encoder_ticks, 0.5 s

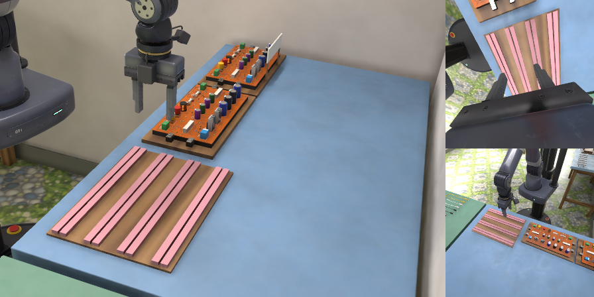R joints -8 31 89 0 60 86, 495 61 172, 0 0 -100, 98 21 -1, 60. Torso joints 514. Base. Camera 1107 -740 696, -41 75 -52, 85 52 6
1957,2404,3058,2046,2732,3027,60,514,0,0,2048

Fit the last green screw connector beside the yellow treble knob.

done
